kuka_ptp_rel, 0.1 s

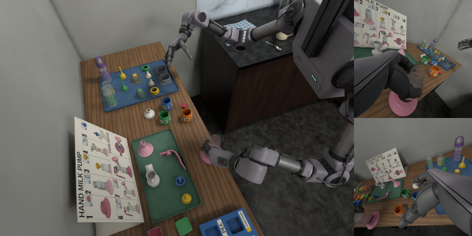R joints 26 38 106 78 -82 45, 552 -277 1073, -13 81 -57, 98 2 -19, 96, tips 15 -12 123, 26 105 124, 5 106 125, -16 106 122, -40 102 103. L joints -5 16 125 60 -66 27, 445 140 939, -5 -84 -54, -100 8 -3, 47, tips 15 -15 124, 23 -75 125, 5 -79 125, -12 -43 55, -28 -41 51. Torso joints 454. Base. Camera 593 592 1733, 0 -61 -79, -99 8 -7

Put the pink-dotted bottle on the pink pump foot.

L: PTP_REL {A1 -0.24, A2 -0.20, A3 -0.52, A4 0.10, A5 0.32, A6 -0.76}
L: GRIP(32.0)
